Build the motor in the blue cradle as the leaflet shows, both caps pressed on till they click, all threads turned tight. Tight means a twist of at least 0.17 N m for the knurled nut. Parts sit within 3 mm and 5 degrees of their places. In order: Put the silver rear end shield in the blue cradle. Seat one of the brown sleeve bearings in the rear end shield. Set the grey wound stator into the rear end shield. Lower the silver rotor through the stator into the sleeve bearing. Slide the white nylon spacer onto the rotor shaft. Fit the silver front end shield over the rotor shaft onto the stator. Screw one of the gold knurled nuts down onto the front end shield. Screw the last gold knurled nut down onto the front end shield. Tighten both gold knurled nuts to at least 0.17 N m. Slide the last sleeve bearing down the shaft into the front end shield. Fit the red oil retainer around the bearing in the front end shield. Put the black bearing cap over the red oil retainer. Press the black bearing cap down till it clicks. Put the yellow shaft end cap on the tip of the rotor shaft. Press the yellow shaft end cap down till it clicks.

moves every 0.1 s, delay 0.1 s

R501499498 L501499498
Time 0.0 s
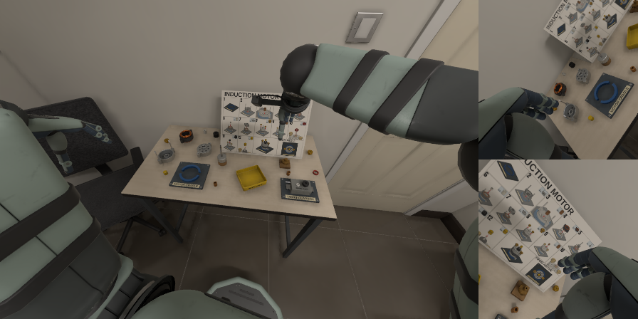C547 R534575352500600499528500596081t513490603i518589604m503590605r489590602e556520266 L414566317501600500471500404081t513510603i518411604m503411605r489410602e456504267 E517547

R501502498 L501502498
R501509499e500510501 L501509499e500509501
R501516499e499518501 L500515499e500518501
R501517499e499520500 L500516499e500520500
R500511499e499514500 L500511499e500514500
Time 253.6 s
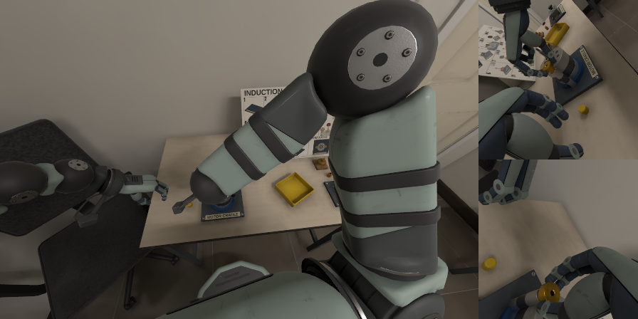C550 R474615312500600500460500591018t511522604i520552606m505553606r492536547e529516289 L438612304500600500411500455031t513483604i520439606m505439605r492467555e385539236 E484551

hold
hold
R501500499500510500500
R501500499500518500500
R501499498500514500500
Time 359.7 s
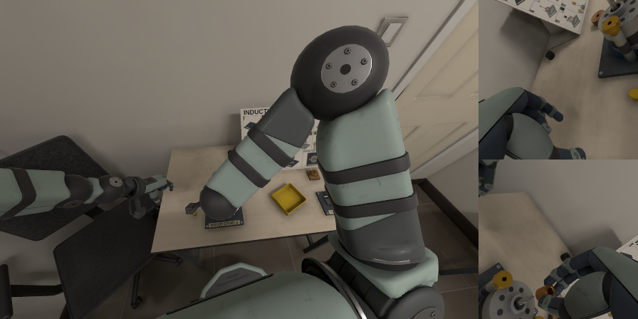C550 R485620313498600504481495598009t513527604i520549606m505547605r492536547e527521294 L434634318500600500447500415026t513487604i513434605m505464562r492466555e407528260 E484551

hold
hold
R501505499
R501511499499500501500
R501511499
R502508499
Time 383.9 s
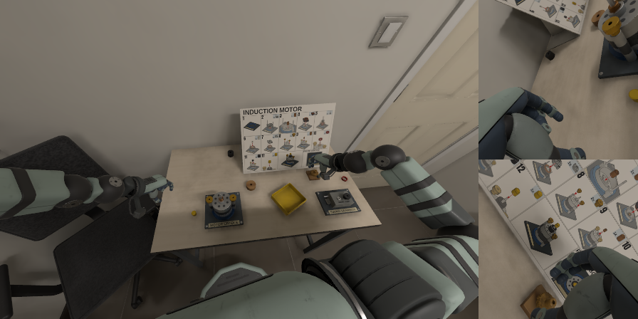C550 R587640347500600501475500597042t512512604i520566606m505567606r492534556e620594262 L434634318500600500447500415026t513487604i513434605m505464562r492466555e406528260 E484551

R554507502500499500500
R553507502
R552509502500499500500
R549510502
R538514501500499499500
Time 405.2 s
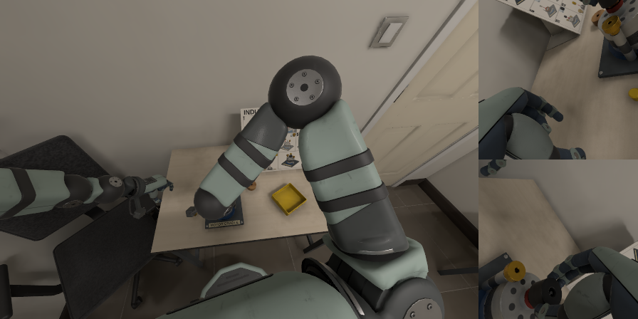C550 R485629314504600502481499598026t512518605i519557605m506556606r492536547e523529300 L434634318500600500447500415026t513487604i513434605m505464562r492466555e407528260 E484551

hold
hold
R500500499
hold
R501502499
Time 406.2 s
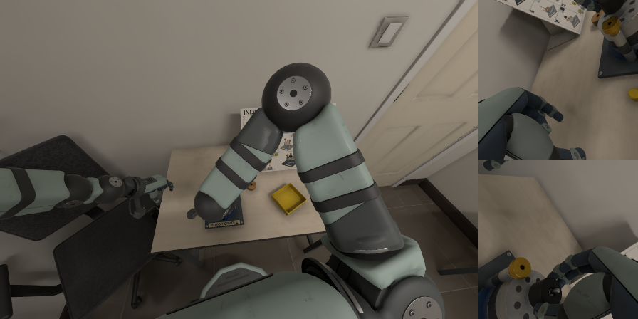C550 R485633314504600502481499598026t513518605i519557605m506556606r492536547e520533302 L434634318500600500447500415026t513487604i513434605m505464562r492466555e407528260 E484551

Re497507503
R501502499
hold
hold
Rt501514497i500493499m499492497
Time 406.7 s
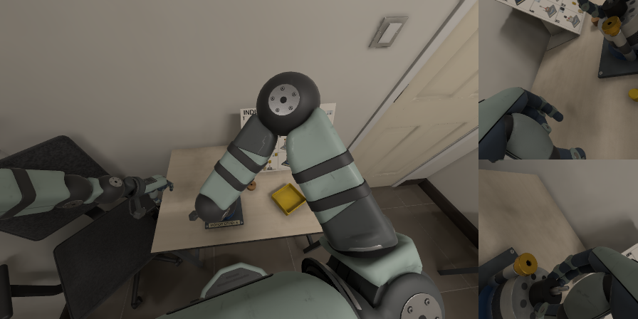C550 R485635314504600502481499598026t513518605i519557605m506556606r492536547e519534302 L434634318500600500447500415026t513487604i513434605m505464562r492466555e406528260 E484551

Rt500505499i500498499m500497499
Rt500499500i499500500m500501500
Ri499501500
Rt500499500m500501500
Ri500501500
Rt500497500i500503500m500503500
Rt500494500i500507500m500508499r500499502
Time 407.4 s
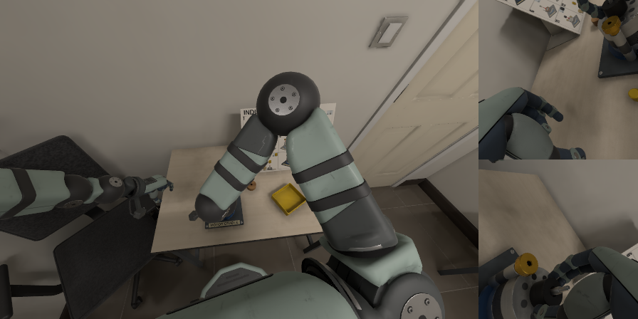C550 R485636314504600502481499598031t512516605i519559605m506558606r492536547e519534302 L434634318500600500447500415026t513487604i513434605m505464562r492466555e407528260 E484551

R501499499t500495500m500509499r500499504
Rt500499500m500505499r500499504
Ri501501500r500499505
Rr500499504
Rr500499503
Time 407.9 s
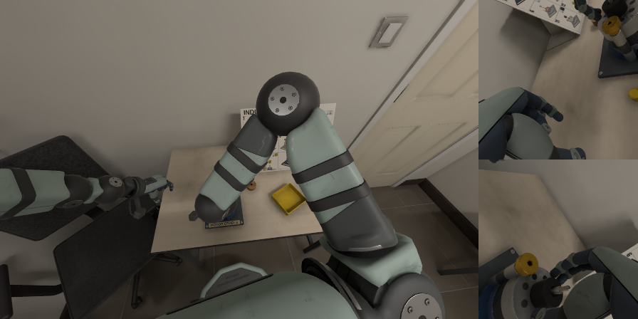C550 R484635314504600502481499598041t512512605i520566605m506566605r492534553e519534302 L434634318500600500447500415026t513487604i513434605m505464562r492466555e407528260 E484551

Rr500500502
hold
hold
R501491498502500501500
R500483497503500502500
R501486497
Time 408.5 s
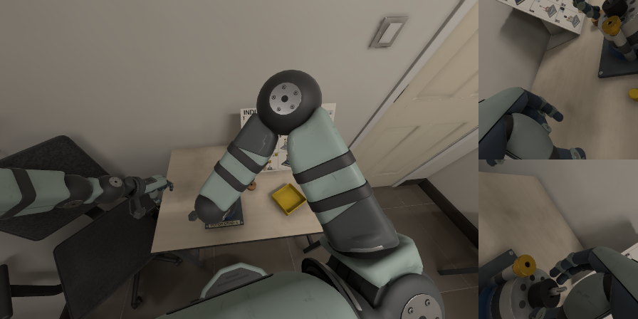C550 R484632313503600504481497598041t512512605i520566605m506566605r492534555e519532300 L434634318500600500447500415026t513487604i513434605m505464562r492466555e407528260 E484551

hold
hold
hold
hold
hold
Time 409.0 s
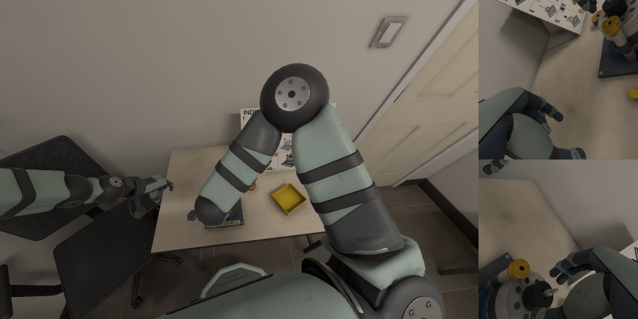C550 R484631313503600504481496598041t512512605i520566605m506566605r492534555e520531300 L434634318500600500447500415026t513487604i513434605m505464562r492466555e407528260 E484551

R501500499
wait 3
Rt500504500i500496500m500497500
Rt500507500i500493500m500493500
Rt500510500i500490500m500490500
Rt500511500i500489500m500489500
Rt500507500i500494500m500495500
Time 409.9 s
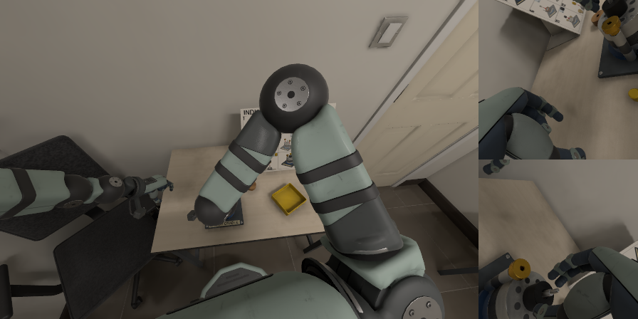C550 R484631313503600504481496598025t512520605i520557606m506558605r492534555e520531300 L434634318500600500447500415026t513487604i513434605m505464562r492466555e407528260 E484551

Rt500504500i500496500m500495500
Rt500500499i499498500m500499500
Rt501507498i499494499m500495499r500500499
Rt500501500i500499500m500499500r500499500
Rt500504499i500498499m500498499
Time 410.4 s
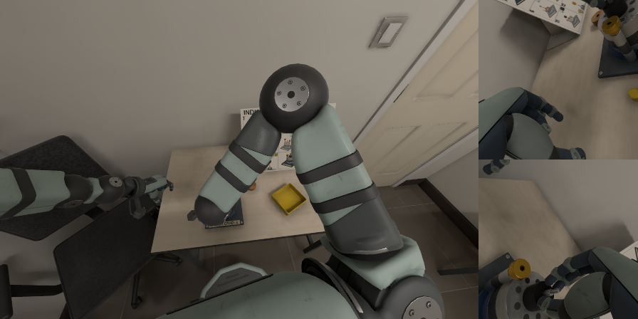C550 R484631313503600504481496598010t513528604i520549605m506551605r492534555e520531300 L434634318500600500447500415026t513487604i513434605m505464562r492466555e407528260 E484551

Rt501513496i499494498m499494498r500500498
Rt500499500i500502500m500500501r500501500
Rt499496502m500502501r500500501
Rt499494502
Rt500497501
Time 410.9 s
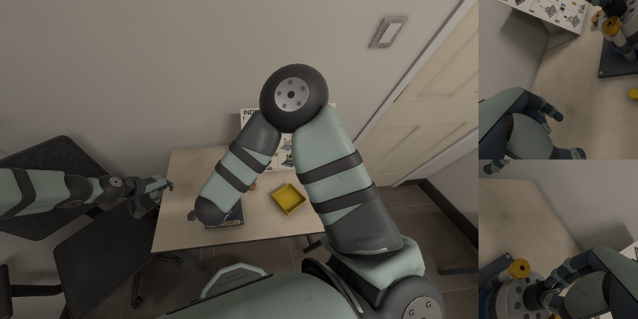C550 R484631313503600504481496598009t513528604i520550605m505550605r492534555e520531300 L434634318500600500447500415026t513487604i513434605m505464562r492466555e407528260 E484551

R501501499
R501504498t500501500
R501506498t500501500
R502508499
R502510500i500499500
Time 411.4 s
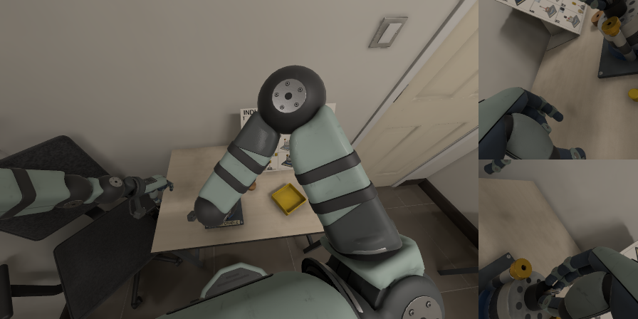C550 R484632313502600505481496598012t512527604i520552605m505551605r492533556e519532301 L434634318500600500447500415026t513487604i513434605m505464562r492466555e406528261 E484551

R502513500
R502514500
hold
hold
Rt502501500
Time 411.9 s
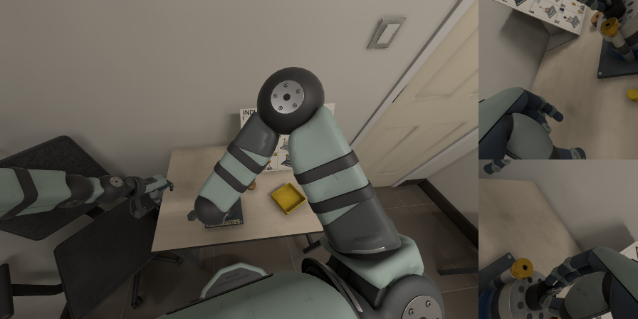C550 R484632314502600505481496598012t511526605i520550605m505551605r492533556e519532302 L434634319500600500447500415026t513487604i513434605m505464562r492466555e406529262 E484551

hold
R502509499t503503500
R502501499i501501501
R502497499499500500500t503504500
hold
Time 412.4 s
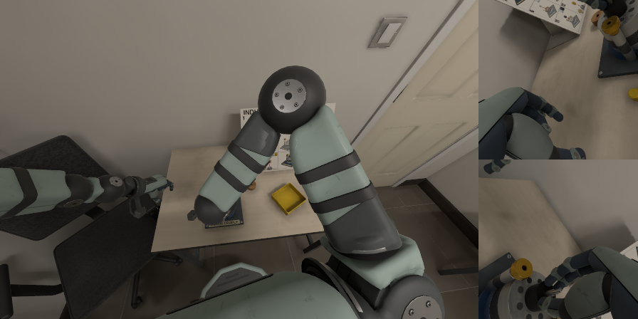C550 R484632313502600504481497598013t512526605i520550605m505551605r492533556e520531301 L434634318500600500447500415026t513487604i513434605m505464562r492466555e407528260 E484551

hold
Rt502504499
Rt500501499
Rt499496500i499503500m500503500
Rt498492500i499506499m500506500
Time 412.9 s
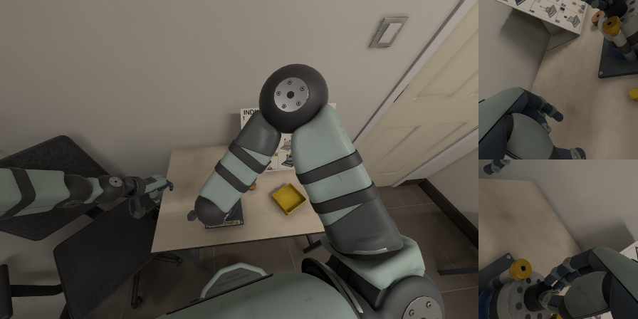C550 R484631313502600504481497598011t514528604i520551606m505552605r492533556e520531300 L434634318500600500447500415026t513487604i513434605m505464562r492466555e407528260 E484551

Rt499489500i500509499m500509500
Rt499489500i500511500m500511500
Rt500490500i500509500m500509500
Rt500494500
hold
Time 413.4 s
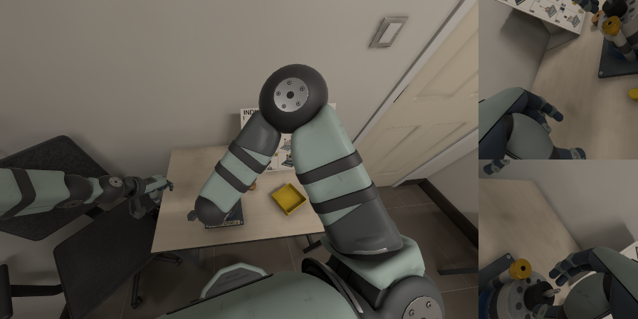C550 R484632313502600504481497598038t513514604i520564605m505565605r492533556e520531300 L434634318500600500447500415026t513487604i513434605m505464562r492466555e407528260 E484551

hold
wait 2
R502507499
R502514499
R502511499
R501504500
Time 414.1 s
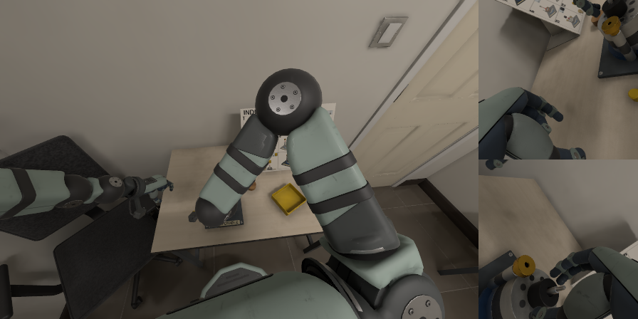C550 R484635313502600504481497598040t512513604i520565605m505566605r492533556e517534301 L434634318500600500447500415026t513487604i513434605m505464562r492466555e406528260 E484551

hold
hold
Rt500502500i500499500m500499500
Rt500506500i500496500m500495500
hold
Rt500505500i500496500m500495500
